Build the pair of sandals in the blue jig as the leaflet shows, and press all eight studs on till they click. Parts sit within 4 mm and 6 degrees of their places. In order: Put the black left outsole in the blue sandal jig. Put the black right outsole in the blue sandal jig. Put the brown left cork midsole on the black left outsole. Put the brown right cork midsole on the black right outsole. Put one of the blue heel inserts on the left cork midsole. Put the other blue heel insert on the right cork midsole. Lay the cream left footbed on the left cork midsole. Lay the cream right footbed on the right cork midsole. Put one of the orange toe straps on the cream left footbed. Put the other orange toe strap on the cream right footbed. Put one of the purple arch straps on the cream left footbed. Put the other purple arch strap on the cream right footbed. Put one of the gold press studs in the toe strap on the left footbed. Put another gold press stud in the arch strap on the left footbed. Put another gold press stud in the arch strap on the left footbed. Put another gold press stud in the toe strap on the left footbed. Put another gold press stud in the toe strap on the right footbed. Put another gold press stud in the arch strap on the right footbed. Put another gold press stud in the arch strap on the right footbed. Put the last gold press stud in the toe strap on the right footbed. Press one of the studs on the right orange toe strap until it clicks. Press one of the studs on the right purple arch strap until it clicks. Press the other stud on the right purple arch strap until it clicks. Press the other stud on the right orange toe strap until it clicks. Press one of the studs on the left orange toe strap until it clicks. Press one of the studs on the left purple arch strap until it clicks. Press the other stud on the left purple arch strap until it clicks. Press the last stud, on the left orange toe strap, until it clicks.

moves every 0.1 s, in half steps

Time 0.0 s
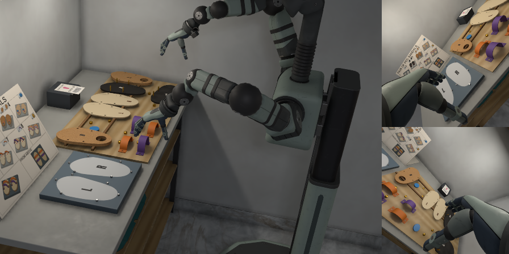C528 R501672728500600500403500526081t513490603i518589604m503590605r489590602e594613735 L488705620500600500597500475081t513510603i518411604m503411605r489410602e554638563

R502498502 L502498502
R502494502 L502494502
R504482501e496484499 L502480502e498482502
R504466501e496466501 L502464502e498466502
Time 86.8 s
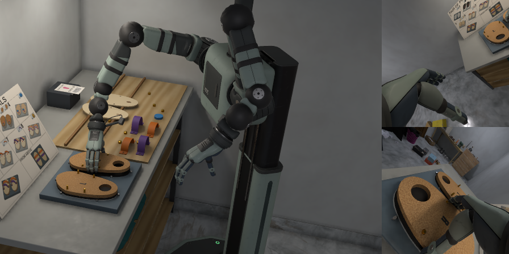C528 R442746634509600499489500401081t514479597i518597599m504598601r490599597e464639683 L523682530500600500594499533081t513510603i518411604m503410605r489410602e544589583

R502510501
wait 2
Rt498506503i500486505m500494502r501495502
Rt499502501i500496502m500498501r500498501
Rt500500499i500501500m500501500r500501500
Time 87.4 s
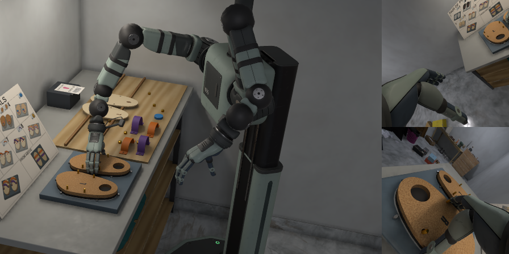C528 R442748634509600499490500401081t515478597i518598599m504598601r490599597e463640682 L523682531500600500594500533081t513510603i518411604m503410605r489410602e544589583

Rt499500499i500501499m500501499r500501499
Rt500499499m500501499r500501499
Rt499499499i500500499m500501499
Rt499496497i500502498m500503497r500503498
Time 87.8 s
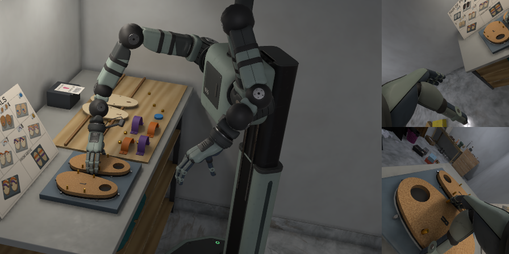C528 R442748634509600499489500401081t515476596i518600598m504600600r490600596e463640682 L523682530500600500594500533081t513510603i518411604m503410605r489410602e544589583

Rt498495496i499507495m500506495r500506495
Rt498495495
Rt499498498i500504497m500504497
R503494503t500501500i500501499
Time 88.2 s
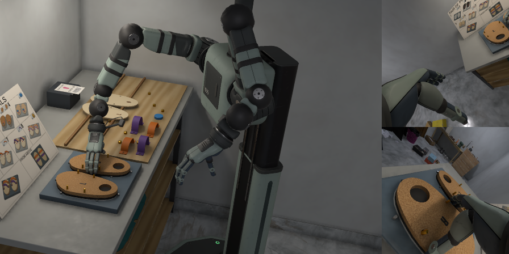C528 R442748634509600499489500401081t513471591i518606593m504606595r490606591e463640682 L523682530500600500594500533081t513510603i518411604m503410605r489410602e544589583

R503472503t500502502
R501446503
R502430501
R504432501
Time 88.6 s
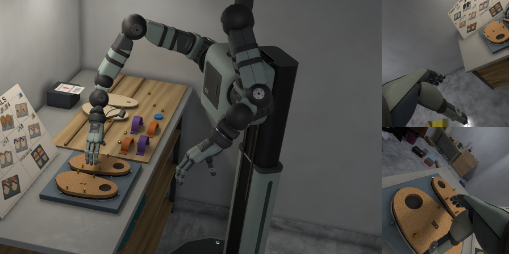C528 R442738634509600498489499401081t513473593i518606593m504606595r490606591e466632683 L523682530500600500594500533081t513510603i518411604m503410605r489410602e544589583

R501458503
R501484503 L501498503
hold
hold
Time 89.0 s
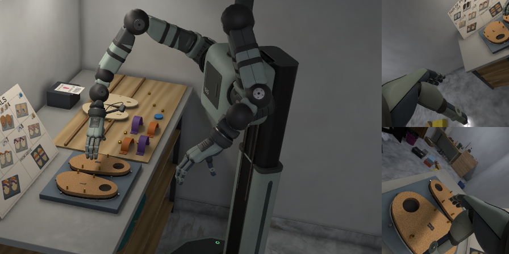C528 R442733634509600499489499401081t513473593i518606593m504606595r490606591e467627684 L523682531500600500594500533081t513510603i518411604m503410605r489410602e544589583

hold
Rt500501501i500498502m500499501r500499501
Rt500506505i501493506m500495504r499484506
Rt501511508i502487510m501489508r500445499
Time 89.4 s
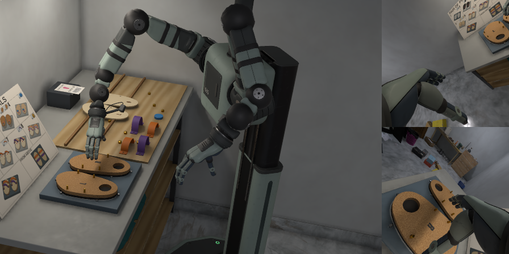C528 R442733634509600499489499401081t513476596i518602597m504604597r489598595e467627684 L523682531500600500594500533081t513510603i518411604m503410605r489410602e544589583

Rt500514508i502486508m502487508r501433477
Rt500512506i501490506m502488507r502447462
Rt500507503i500494503
Rt500503501r501494484
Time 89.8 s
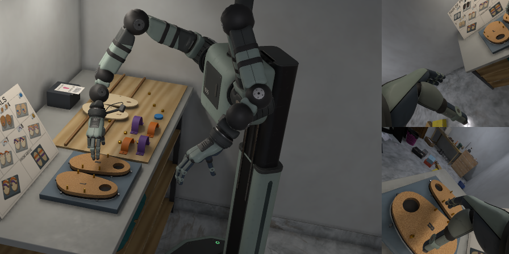C528 R442733634509600499489499401081t513489603i520590604m506591605r491534562e467627684 L523682531500600500594500533081t513510603i518411604m503410605r489410602e544589583

Rr501499494
R502496505t500502500i500495501m500498500r500500495
R510484519500498500500t500505501i500492501m500494500r500500496e501486518
R520470540500494500500t500508501i500490500m500491500
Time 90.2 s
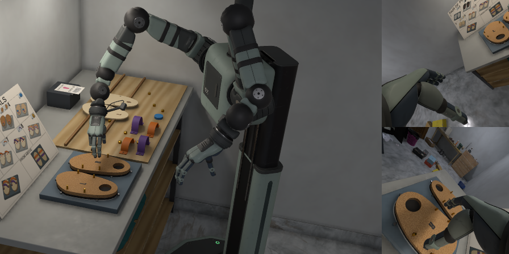C528 R443731637509600499491500400080t513492604i519583605m506586605r491534556e468626686 L523682530500600501594500533081t513510603i518411604m503410605r489410602e544589583

R534470572499492502500t500510501i500490500m500489500
R547478598499490502500i501495500m500489500
R554486612501488503500t500506500i501495500m500495500
R556492617501486503500t499506500m500495500
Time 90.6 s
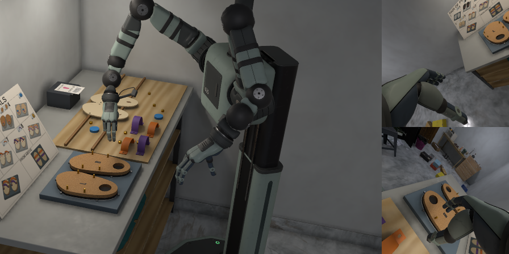C528 R453727658507600500499500400061t513502604i520575605m506576605r491534556e471617696 L523682531500600500594500533081t513510603i518411604m503410605r489410602e544589583

R556498617499486502500t500508500i500495500
R558502618499486502500t500502500i500499500m500499500
R558506618501486503500t500501500m500499500
R556508617501486503500
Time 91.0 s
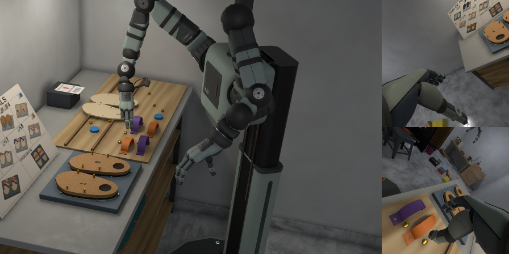C528 R465727683505600500509500400055t513506604i520573605m506574605r491534556e473614710 L523682531500600500594500533081t513510603i518411604m503410605r489410602e543589583

R556512617499486502500
R557512616499486502500
R557516616501486503500
R555518615501486503500
